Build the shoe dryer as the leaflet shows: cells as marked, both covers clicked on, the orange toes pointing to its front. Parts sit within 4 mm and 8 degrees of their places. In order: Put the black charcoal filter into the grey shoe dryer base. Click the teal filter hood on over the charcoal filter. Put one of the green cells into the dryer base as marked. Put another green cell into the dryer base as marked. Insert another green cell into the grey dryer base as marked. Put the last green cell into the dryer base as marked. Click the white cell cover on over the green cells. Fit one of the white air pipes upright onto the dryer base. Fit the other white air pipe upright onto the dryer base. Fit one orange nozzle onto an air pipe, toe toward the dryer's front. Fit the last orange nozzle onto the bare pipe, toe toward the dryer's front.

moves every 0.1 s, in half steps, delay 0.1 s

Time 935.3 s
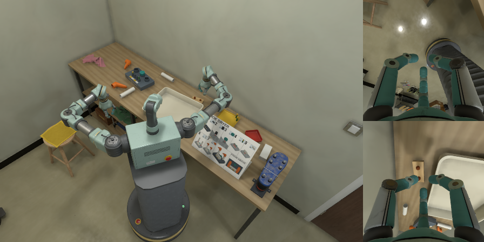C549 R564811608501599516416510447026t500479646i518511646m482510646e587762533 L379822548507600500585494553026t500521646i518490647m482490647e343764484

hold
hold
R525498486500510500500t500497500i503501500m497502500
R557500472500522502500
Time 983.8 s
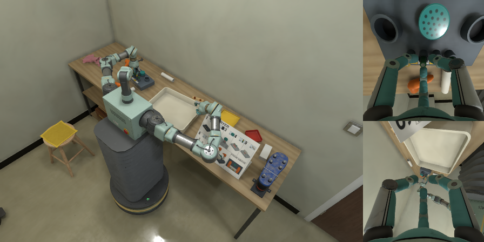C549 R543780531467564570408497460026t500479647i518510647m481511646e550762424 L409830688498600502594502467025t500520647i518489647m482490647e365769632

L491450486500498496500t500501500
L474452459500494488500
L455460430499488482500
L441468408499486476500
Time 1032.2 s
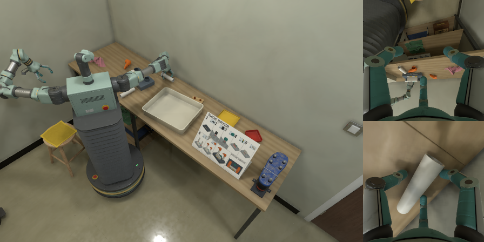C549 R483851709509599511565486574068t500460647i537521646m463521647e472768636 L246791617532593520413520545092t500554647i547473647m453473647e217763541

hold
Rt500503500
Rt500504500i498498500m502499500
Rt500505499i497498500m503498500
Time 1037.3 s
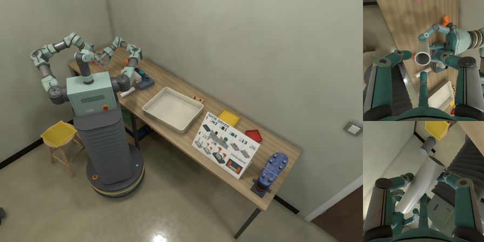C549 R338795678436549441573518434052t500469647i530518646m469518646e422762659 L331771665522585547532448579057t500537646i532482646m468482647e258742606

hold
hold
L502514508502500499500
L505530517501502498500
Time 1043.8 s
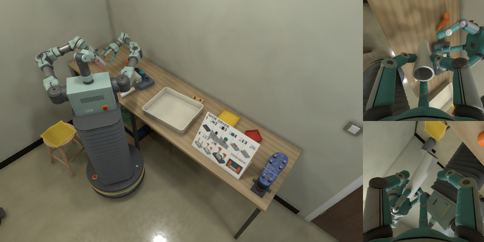C549 R352789685434549443571517432066t500459647i535520646m464521646e426757655 L337781671526585546535447577031t500523645i520488646m479489646e263750611

B479500441
B481500447
Lm526513485 B486500460
B492500479
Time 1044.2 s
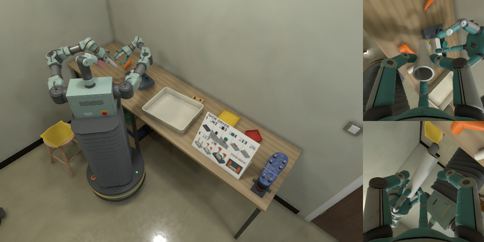C549 R380787676425549456559518421066t500459647i535520646m464521646e446757635 L363780663533585542548447570031t500523645i520488646m479489646e279750618

B499501491
B503503489
B504505477
B505506465
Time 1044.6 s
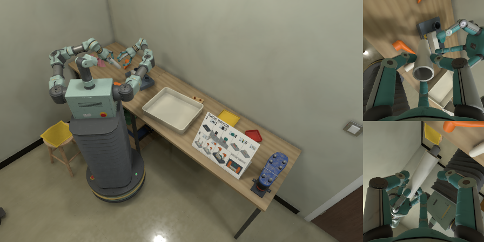C549 R385788674423549459555518418066t500459647i535520646m464521646e450757630 L368780663535585540551447568031t500523645i520488646m479488646e283751621

B507508455
B508510446
B509511438
R495498496 B511512431
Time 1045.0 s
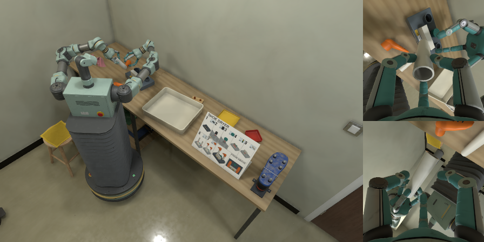C549 R401788672419549469544518412066t500459647i535520646m464521646e459757620 L382780663540585535559447561031t500523645i520488646m479488646e292750633

B512514426
B512515422
B512514420
B513514419
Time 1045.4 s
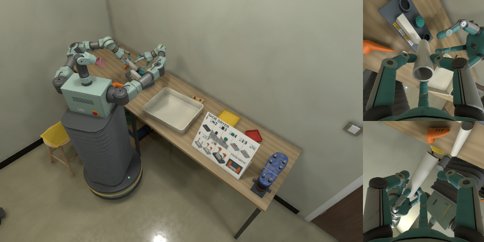C549 R425788666414549487524518405066t500459647i535520646m464521646e471757602 L404780662546585526571447547031t500523645i520488646m479488646e310750651

B512514421
B512514424
B511513429
B510512435
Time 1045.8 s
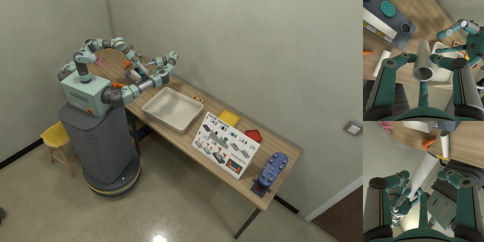C549 R449788653413549508501518402066t500459647i535520646m464521646e479757581 L428780653551585515580447529031t500523645i520488646m479488646e334750665

B508510443
B507508451
B506507461
B505505472
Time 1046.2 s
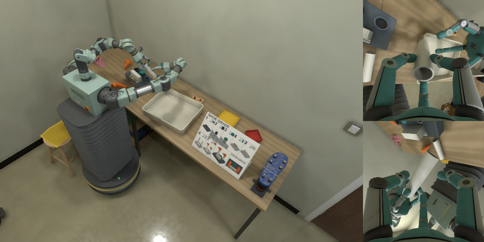C549 R465788639416549524483518403066t500459647i535520646m464521646e481757561 L445780643553585505584447513031t500523645i520488646m479488646e356750673

B503503484
hold
hold
hold
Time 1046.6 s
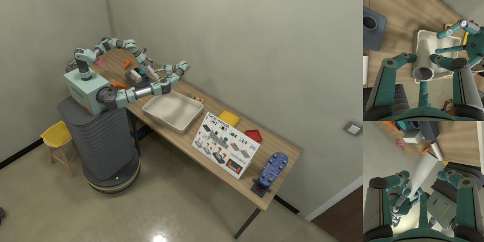C549 R469788636417549527479518404066t500459647i535520646m464521646e482757558 L449780641553585502584447510031t500523645i520488646m479488646e360750674

hold
hold
hold
E504500
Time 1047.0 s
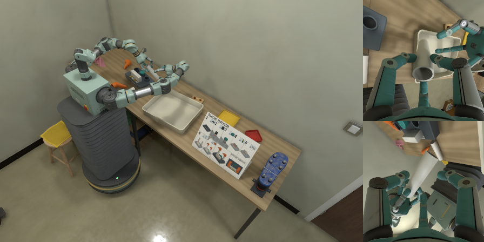C549 R469788636417549527479518404066t500459647i535520646m464521646e481757558 L449780641553585503584447510031t500523645i520488646m479488646e360750674

E523501
E554503
E588506
E615508
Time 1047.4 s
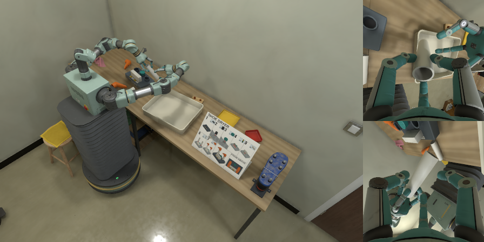C549 R469788636417549527479518404066t500459647i535520646m464521646e481757558 L449780641553585502584447510031t500523645i520488646m479488646e360750674

E627508
E621508
E598506
Lt500482492m527512485 E563504
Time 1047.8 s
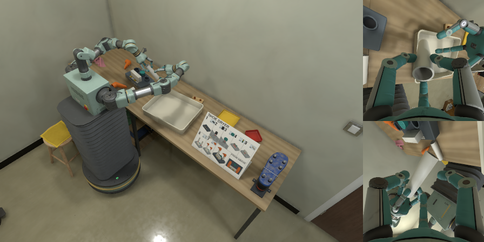C549 R469788636417549527479518404066t500459647i535520646m464521646e481757558 L449780641553585502584447510031t500523645i520488646m479488646e360750674

hold
hold
hold
hold
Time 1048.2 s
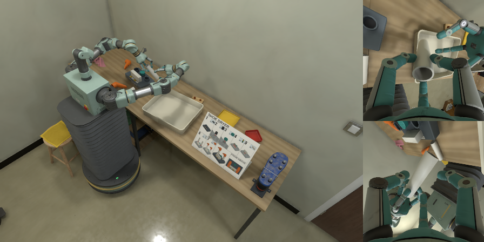C549 R469788636417549527479518404066t500459647i535520646m464521646e481757558 L449780641553585502584447510031t500523645i520488646m479487646e360750674

hold
hold
R497496467494506494500 L492506518501502509500
R499494436487512486500 L486518539503506517500i474512485m526514485
R502490397481520479500 L481530562503508526500
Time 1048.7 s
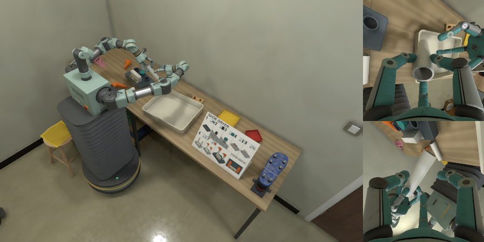C549 R469788634419551528478516404066t500459647i535520646m464521646e482757557 L448781643551586502586449509031t500523645i520488646m479487646e360750674

R499488375479524475500 L475538572503510533500
R495488364478528474500 L474542582502510536500
R490490364477530472500 L473544585502512538500t500481491i473513484m528515484
R486490369478530474500 L473546588501512537500t500478489i470515480m531516480
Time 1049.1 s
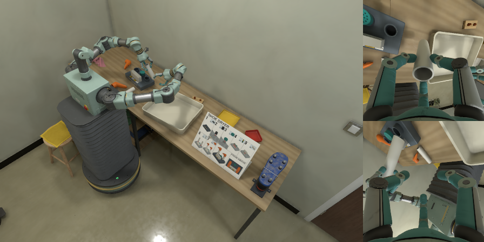C549 R470787610434568532463508407066t500459647i535520646m464521646e488750523 L444789657531595501595469502031t500523645i520488646m479488646e359748674

R484492377480528474500 L473546588501512537500t500475487i467517477m534518477
R485492400483524480500 L473544585502512536500t500474486i466518476m535519475
R487494426489518485500 L477540576501512534500
R490496459493510492500 L481532562502510527500
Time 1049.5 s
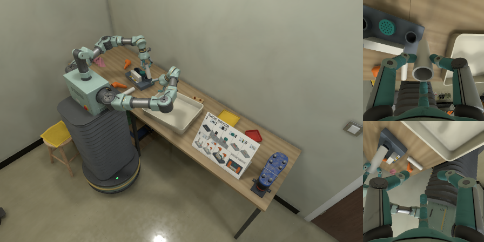C549 R468786591449579534450505414066t500459647i535520646m464521646e485749502 L439798672509600500599491495031t500522645i520488645m479488646e363746671

L485524546500506521500t499480490i471514482m530515481
R495496496 L488514528t499483492i475512485m527513485
hold
hold
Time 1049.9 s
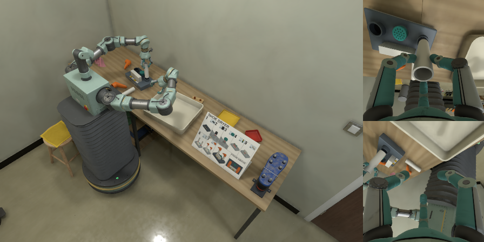C549 R468787589451580534448504415066t500459647i535520646m464521646e485749500 L437801678500600500600500493031t500523645i520487646m479488646e367746669

hold
hold
R497498499
hold
R498498501
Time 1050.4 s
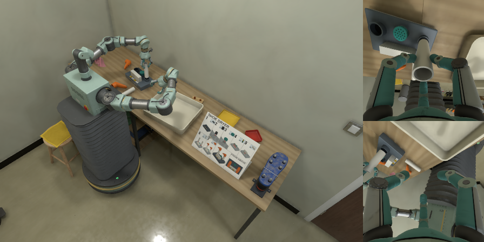C549 R468786589450580534448504415066t500459647i535520646m464521646e485749500 L437801678500600500600500492031t500523645i520487646m479488646e367746669

R498498501
hold
hold
L498506501498500501500
L498516501498500504500
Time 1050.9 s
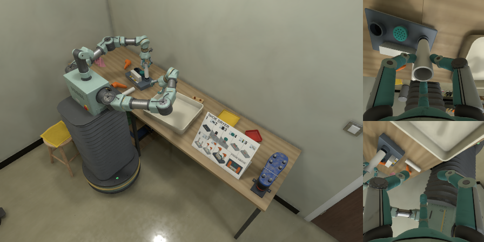C549 R468787589450580534448504415066t500459647i535520646m464521646e485749500 L437802678500600500600500492031t500523645i520487646m479488646e367746669

L498524501
L497524499
L497526499
L495528499
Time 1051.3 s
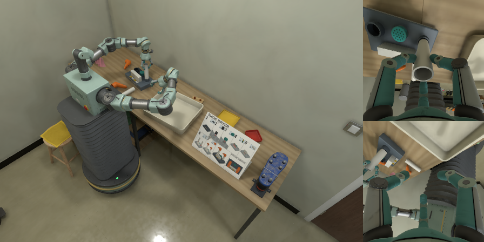C549 R468787589450580534448504415066t500459647i535520646m464521646e485749500 L438806678498600499600502492031t500523645i520487646m479488646e368748668

L495530499t499482492i473514484m529514483
L495538499t499479490i470516481m532516480
L497544499t499476488i467517478m534518477
L497550499t500474486i467520477m534520476
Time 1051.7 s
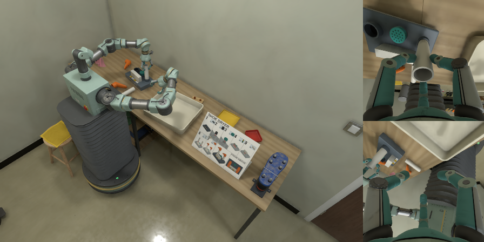C549 R468786589451580534448504415066t500459647i535520646m464521646e485749500 L437809678499600499600501493031t500522645i521488645m480488645e368751669

L496552500
L495550499t500475486
L495540499
hold
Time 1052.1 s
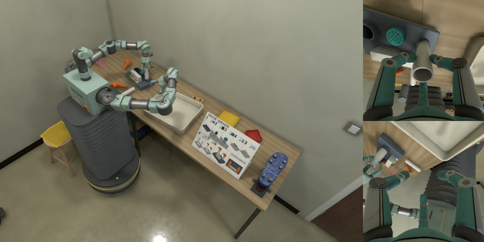C549 R468786589450580534448504415066t500459647i535520646m464521646e485749501 L437813678499600499600501493030t500522644i521488645m480488645e368753669

hold
hold
L496514500t500487494i481511491m519511491
L496498500t500501500i499500500m501500500
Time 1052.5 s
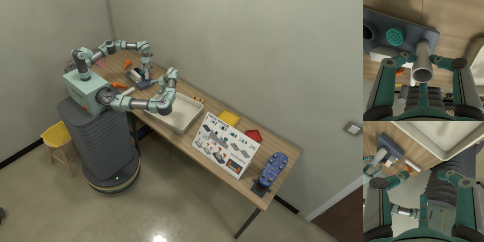C549 R468786589451580534448504415066t500459647i535520646m464521646e485749501 L437813678499600499600501493030t500522644i521488645m480488645e368753669

L496494500t500501500i501499500m499499500
Lt500502500i502499500m499499500
Lt500503500i502499500m498499500
Lt500508501i506497500m494497500
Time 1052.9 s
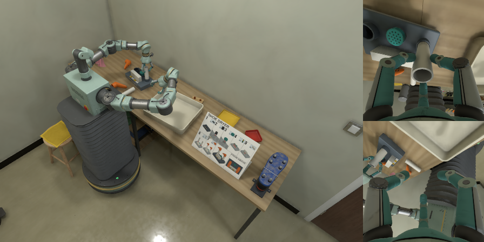C549 R468787589450580534448504415066t500459647i535520646m464521646e485749500 L438813679498600499600502492035t500524644i523487645m477486646e368752669

Lt500509502i506496501m493496501
L496496498i505497501
hold
R495500503499498498500t500496499i504502500m497502500 L497492499t500502500
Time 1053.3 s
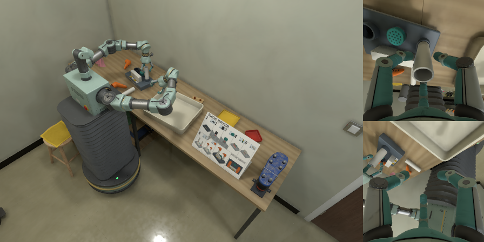C549 R468786589450580534448504415066t500459647i535520646m464521646e485749500 L437813678498600499600502492050t500533646i529483646m471483646e368752669

R482508513500492493500t500495499i505503500m496502500 L497466499i501499500
R464520526504486486500 L492436498t500501500
R445534541507476480500t500498500e508490546 L472414496
R433544551508470474500 L444410496
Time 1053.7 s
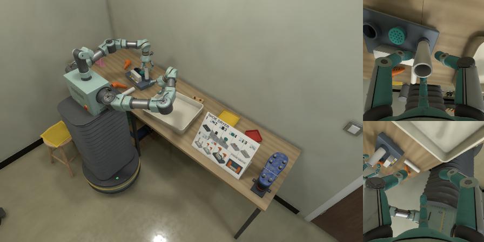C549 R465789592453582532453507412075t500454646i539523646m461522646e485748504 L437806678498600499600502492053t500535646i530482646m470482647e367747669

R425548558507466473500 L409428495e415464541
R422550562507466473500 L381450495499498498500
R422550562505466474500 L363470492497492495500
R424550561505464474500 L358476491494484490500
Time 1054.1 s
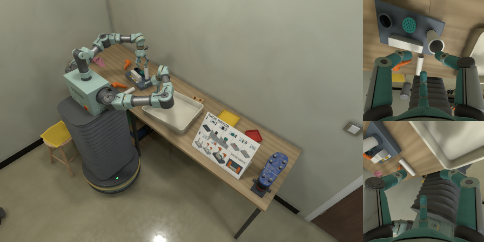C549 R453798602460588527474517405076t500454646i540523646m461522646e487746519 L422795678499600499600501493054t500535646i530482646m470482647e348741677

R426550560505464474500 L358480491490478487500
R425550558504462475500 L358480491489474485500
R425552558502462476500 L362480490487474486500
R425552558502462476500 L369480491488476488500
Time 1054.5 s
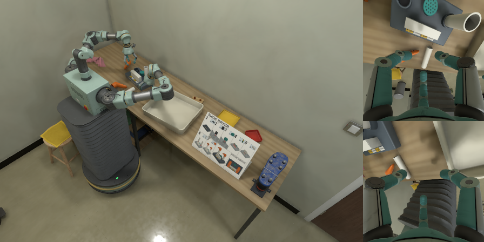C549 R441807612469593521499521402076t500454646i540523646m461522646e486745538 L398792676507600495600493506054t500535646i530482646m470482647e320745684

R426552560500462477500 L395482492490482492500
R427550557500462477500 L423486492494486494500
R427550557499462478500e446498629 L458490495
R428552556499462478500e436500628 L481494495497496499500
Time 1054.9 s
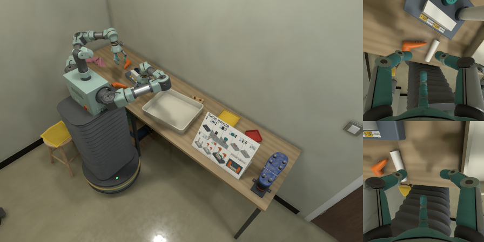C549 R428817623479597514524519405076t500454646i540523646m461522646e479745560 L380789675514599491598488517054t500535646i530482646m470482647e303747684

R428552559498460480500e430504622
R429552558496460481500
R428550556496460481500
R427550554493460481500
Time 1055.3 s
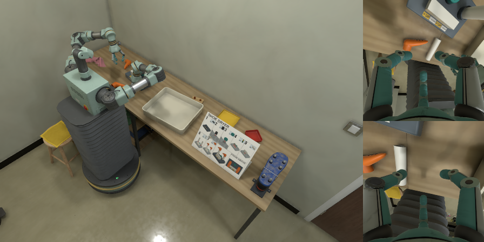C549 R416827633488599508548513413076t500454646i540523646m461522646e466746581 L379789675514598490598488518054t500535646i530482646m470482647e302747684

R429548553494460482500
R433546551494464485500
R447538540495470487500
R462528529497478490500
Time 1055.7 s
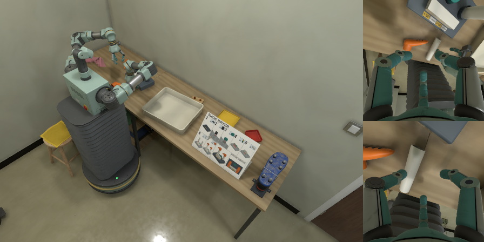C549 R405834642496600502566504425076t500454646i540523646m461522646e453748594 L379789675514599490598488518054t500535646i530482646m470482647e303747684

R479514515
R491504505499494498500
hold
hold
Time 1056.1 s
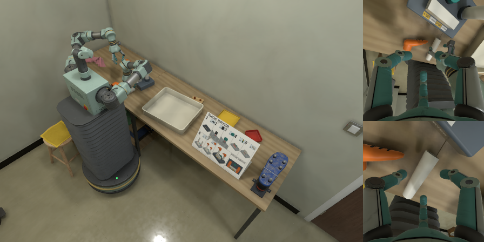C549 R400838646500600500573500432076t500454646i540523646m461522646e445751600 L379789675514599490598488518054t500535646i530482646m470482647e303747684

hold
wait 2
R501496495 L502498496
hold
L504496495
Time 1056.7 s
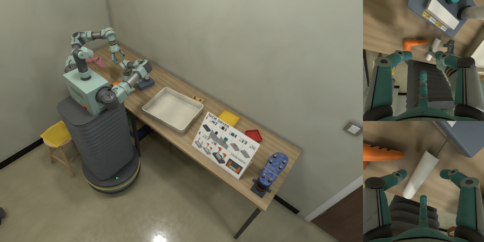C549 R400838646500600500574500432076t500454646i540523646m461522646e445751600 L379789675514599490598488518054t500535646i530482646m470482647e303747684

hold
hold
hold
R499520494502502499500
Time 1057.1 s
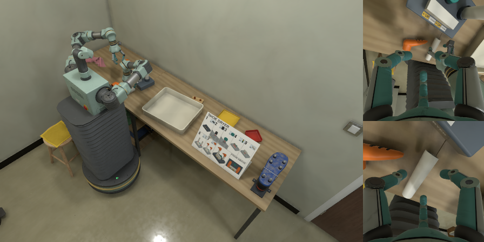C549 R400838646500600500574500432076t500454646i540523646m461522646e445750600 L380789675514599490598488518054t500535646i530482646m470482647e303747684

R499542491503502501500
R499554491
R500550496
R501540497
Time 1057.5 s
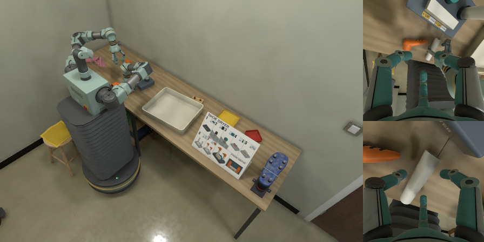C549 R400845645500600501573500432076t500454646i540523646m461522646e446754600 L380789675514599490598488518054t500535646i530482646m470482647e303747684

R499532498
R498520497
R500508496
hold
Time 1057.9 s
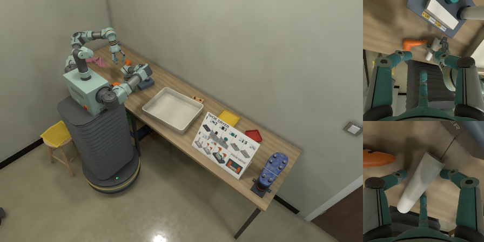C549 R400851645500600501573501432076t500454646i540523646m461522646e445759601 L380789675514599490598488518054t500535646i530482646m470482647e303747684

hold
hold
Rt500510500i491495500m508495500
Rt500516500
hold
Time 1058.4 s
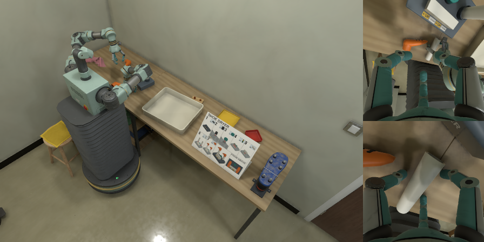C549 R400851645500600501573501432067t500459647i536521646m464520646e445759601 L380789675514599490598488518054t500535646i530482646m470482647e303747684

hold
Rt500503500
Rt500504500i498498501m503499501
Rt500506500i497497501m504499501
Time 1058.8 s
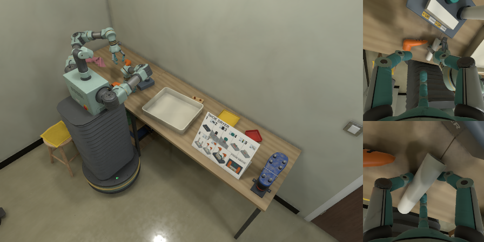C549 R400851645500600501573501432054t500469647i532519647m468519647e445759601 L380789675514599490598488518054t500535646i530482646m470482647e303747684

Rt500506499i497496500m505498501
Rt500506498i496495499m504497500
Rm503496499
Rt500505497i497494497m501495497
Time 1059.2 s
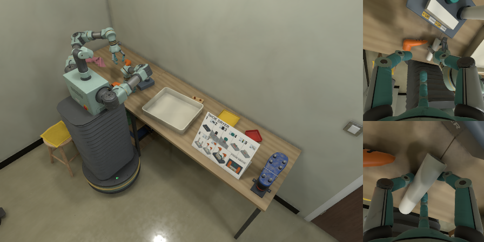C549 R400851645500600501573501432051t500470647i531518647m471519648e445759601 L380789675514599490598488518054t500535646i530482646m470482647e303747684

hold
hold
R499488498 L503494494501502497500t500502500i502499500m498499500
R499476498 L508492493501502495500
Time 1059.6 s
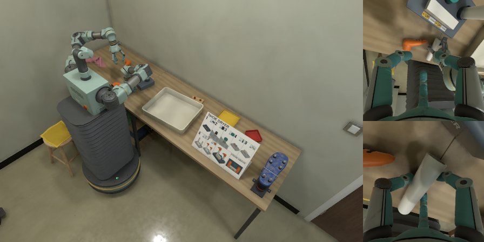C549 R400851645500600501573501432050t500469646i530517645m470517645e445759601 L380788675515598490598487518054t500535646i530482646m470482647e303747684

R499460498 L513488490500504493500
R502446496500502500500 L515486489502504492500
R511432498501510509500 L520482486503506489500
R520426502503520517500 L525480483504506486500
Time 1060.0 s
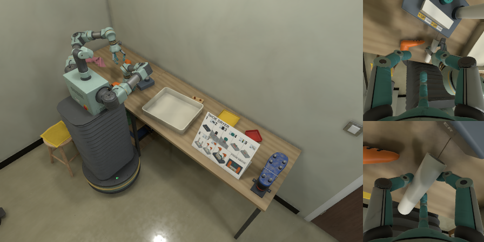C549 R400843645499600501572501431050t500469646i530517645m470517645e447754600 L382787674519598491597482516058t500537646i532481646m468481647e304747684

R533424504502528524500 L530476480504508484500
R541426506503530529500 L535472477505510481500
R544428509501532530500 L537470476504510479500
R546430510499532531500 L537468476506510478500
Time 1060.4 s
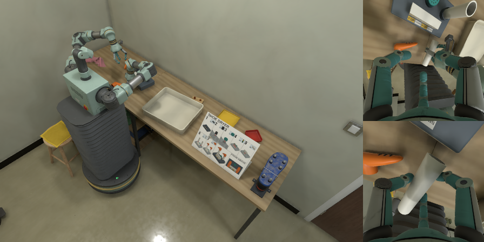C549 R406830647484599504558513419050t500469646i530517645m470517645e457751591 L388782670529595492595472510058t500537646i532481646m468481647e305747684

R544430509498532532500 L535468477506510478500
R546430510498532532500 L535468477506510478500
R544430509496532533500 L535468477506508478500
R544428509495530531500 L537468476507508477500
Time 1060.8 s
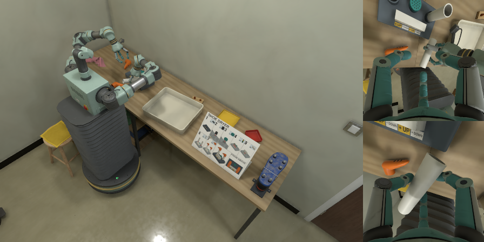C549 R414818649466594507538520410050t500469646i530517645m470517645e465751583 L395777667541591493591459503058t500537646i532481646m468481647e307748684

R543428510493530532500 L537470476508510479500
R541428511493530532500 L537470476508510479500
R541428511491528533500 L537470476508510479500
R540428509489528532500 L537468476508508479500
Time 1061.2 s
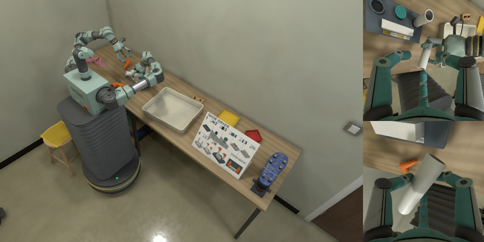C549 R421806651451586511517521404050t500469646i530517645m470517645e470751577 L402772664552585495585448496058t500537646i532481646m468481647e309748685

R538428510487526533500 L537468476508508479500
R538428510487526533500 L537468476508508479500
R536428509487524533500 L537470476508508479500
R535430508487522529500 L532472476509506481500
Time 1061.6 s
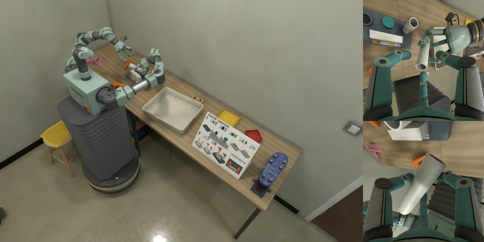C549 R426795653438577513500516401050t500469646i530517645m470517645e471751576 L408768660561579496579439490058t500537646i532481646m468481647e311748685

R530438508489518525500 L527476479509506483500
R525452506491512517500 L519482484506504487500
R514470504494508510500 L511490491
hold
